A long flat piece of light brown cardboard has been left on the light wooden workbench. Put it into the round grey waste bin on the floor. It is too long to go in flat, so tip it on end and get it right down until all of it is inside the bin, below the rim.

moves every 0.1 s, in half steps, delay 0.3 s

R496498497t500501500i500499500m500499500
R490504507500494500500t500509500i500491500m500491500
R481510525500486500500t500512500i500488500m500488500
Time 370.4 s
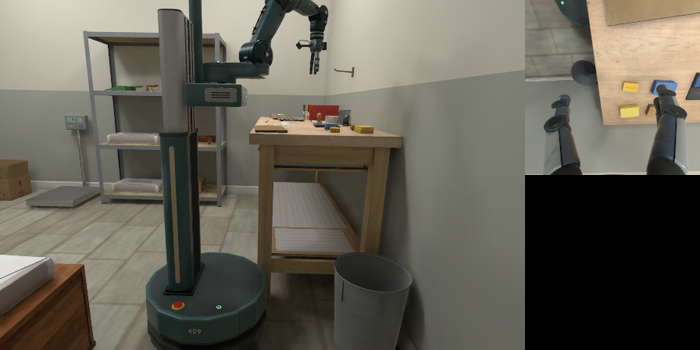C513 R555461607500600500501500600106t500437622i510562623m490562623e512404568

R468520544500478500500t500511499i500489499m500489499
R456528561500470500500t500508499i500490499m500490499
R449532569500466500500t500506500i500489500m500489500
R448534572502464499500t500506500i500488500m500488500
R448536572502462499500t500506500i500488500m500488500
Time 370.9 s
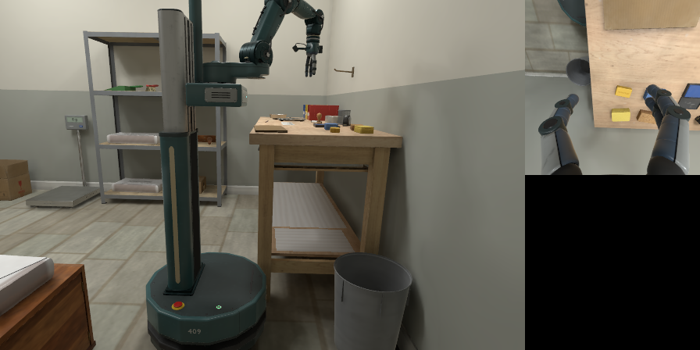C513 R550465614500600500489500599086t500449622i510549623m490549623e511404571

R448536572500460500500t500507500i500490500m500490500
R448536572500462500500t500508500i500495500m500495500
R448538572502462499500t500509500i500496500m500496500
R448538572503462501500t500509500
R450538571503462501500t500502500i500495500m500495500
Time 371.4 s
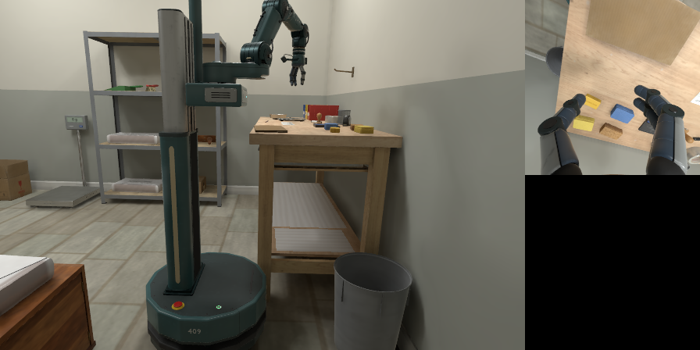C513 R537474634500600499456501590061t500458622i510533623m490533623e508407583

R449540569500462500500t500515498i500486498m500486498
R451542568500462500500t500506499i500496499m500496499
R451544568502462499500t500499500i500504500m500504500
R453544567502464499500t500495501
R452546566502462499500
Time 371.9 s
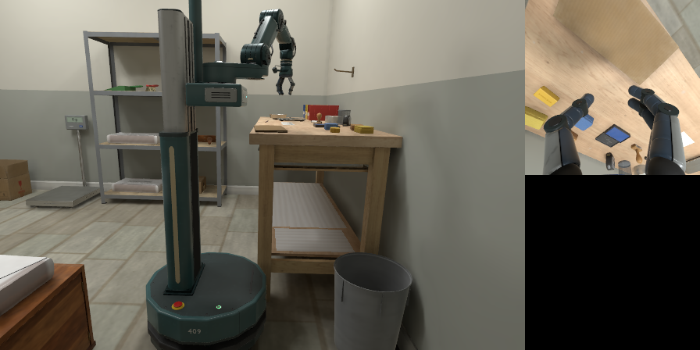C513 R524485654500600499428500569038t500472622i510524622m490524622e505414599

R454548565500462500500
R455552562500462500500
R456558561502462499500
R458564556503464501500
R464568549503468501500
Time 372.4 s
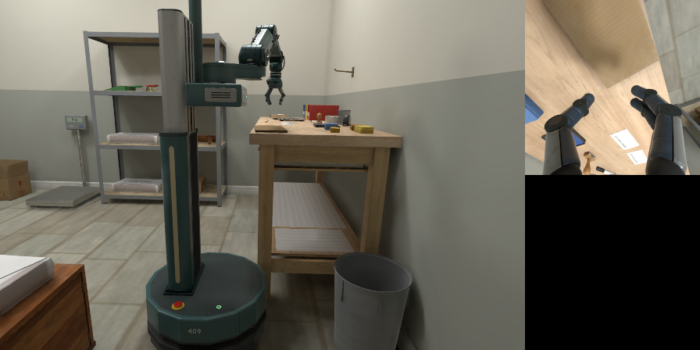C513 R512498672500600499408500540047t500469622i510530623m490530623e499425616

R473562535502476499500
R484550517502484499500
R493532503
hold
hold
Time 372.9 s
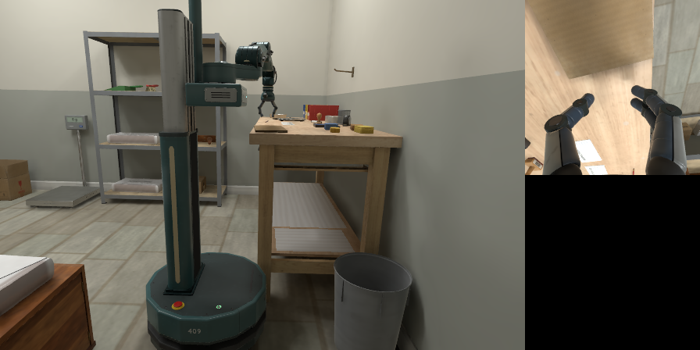C513 R503515685500600500401500513047t500469622i510531623m490531623e494439630

hold
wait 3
R497498495
hold
hold
R500500496
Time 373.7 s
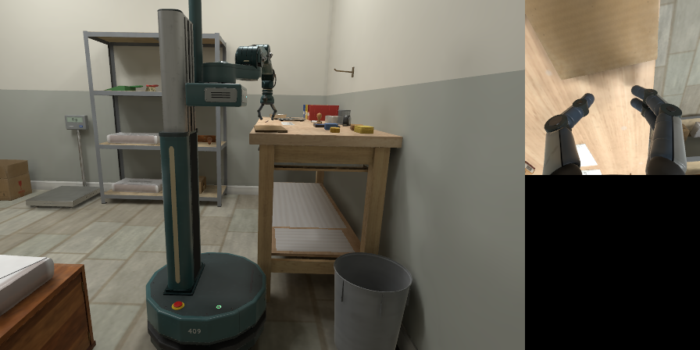C513 R503518686500600500401500512047t500469622i510531623m490531623e493442631

R500518496
R498536492499498498500
R498536483
R499526471500498500500
R500512460
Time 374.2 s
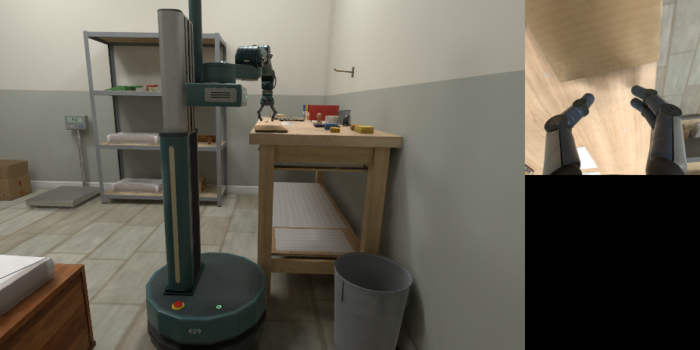C513 R503521685500600500401500511047t500469622i510531623m490531623e493443631

R502502450e511484468
R502498437
R504498425
R503498419
R502498421
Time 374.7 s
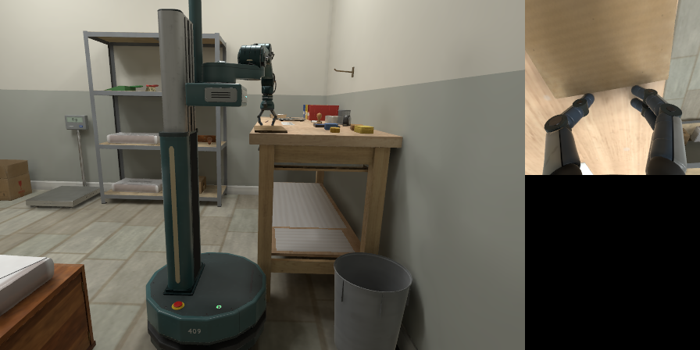C513 R503526676500600500401500510047t500469622i510531623m490531623e495442627

R501498437
R501494453
R502478468502504504500
R503460474503508507500
R506452462506514513500
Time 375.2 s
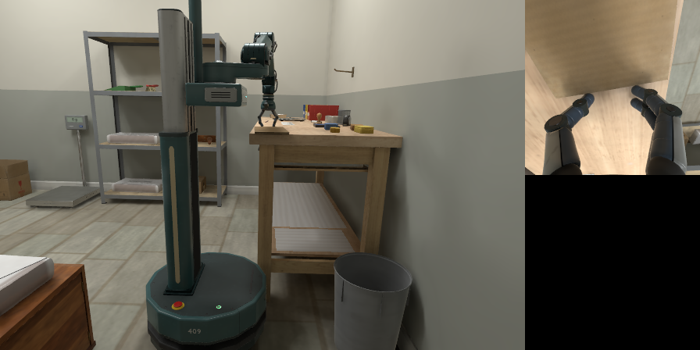C513 R504526659500600500401500510047t500469622i510531623m490531623e497432614

R510452444511520519500
R515456430515526522500
R514464424516526523500
R512472425516526523500
R512478425517526521500
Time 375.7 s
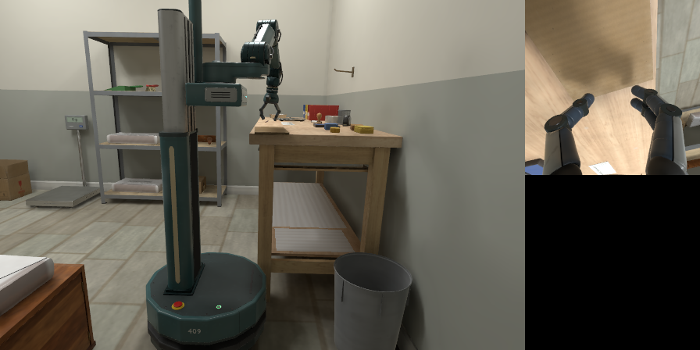C513 R506515647490599508403489522047t500469622i510531623m490531623e501423601

R512482423517528521500
R513482421517528521500
R513484418519528520500
R513486418519526520500
R513488416519526520500
